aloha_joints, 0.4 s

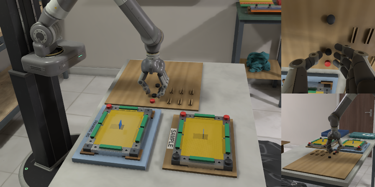R joints -16 36 -3 107 -8 43 -17, 571 125 45, 0 0 -100, 96 29 0, 35, tips 0 -30 176, 30 28 178, 0 28 178, -30 28 178. Torso joints 735. Camera 1164 -1023 782, -43 75 -50, 88 48 -5
[-0.282, 0.626, -0.052, 1.868, -0.148, 0.759, -0.292, 0.23, 0.000, -0.030, 0.176, 0.030, 0.028, 0.178, 0.000, 0.028, 0.178, -0.030, 0.028, 0.178, 0.735]

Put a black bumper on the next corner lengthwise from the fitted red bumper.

[-0.281, 0.648, -0.050, 1.868, -0.140, 0.731, -0.285, 0.16, 0.000, -0.022, 0.176, 0.030, 0.019, 0.178, 0.000, 0.020, 0.178, -0.030, 0.019, 0.178, 0.735]
